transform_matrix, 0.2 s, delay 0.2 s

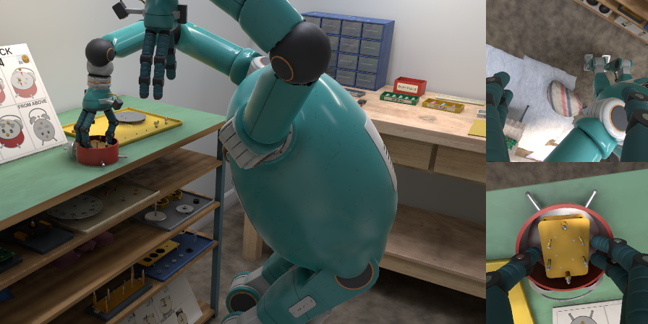R 518 -45 52, 4 7 -100, 45 89 8, 59, tips 0 -40 146, 12 36 146, -12 36 147. L 248 362 328, 0 0 -100, 0 -100 0, 126, tips 0 75 145, 12 -74 147, -12 -74 147. Base. Camera 14 1334 559, 8 -93 -36, -99 -11 6
right matrix: -0.891 0.453 0.042 0.518 0.454 0.888 0.065 -0.045 -0.008 0.077 -0.997 0.052; gripper: 0.059; thumb: 0.000 -0.040 0.146; index: 0.012 0.036 0.146; middle: -0.012 0.036 0.147
left matrix: 1.000 0.000 0.000 0.248 0.000 -1.000 0.000 0.362 0.000 0.000 -1.000 0.328; gripper: 0.126; thumb: 0.000 0.075 0.145; index: 0.012 -0.074 0.147; middle: -0.012 -0.074 0.147
base: 0.000 0.000 0.000

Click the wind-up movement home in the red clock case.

right matrix: -0.891 0.453 0.043 0.518 0.455 0.888 0.066 -0.045 -0.008 0.079 -0.997 0.064; gripper: 0.057; thumb: 0.000 -0.038 0.146; index: 0.012 0.037 0.146
left matrix: 1.000 -0.001 0.000 0.248 -0.001 -1.000 0.000 0.362 0.000 0.000 -1.000 0.328
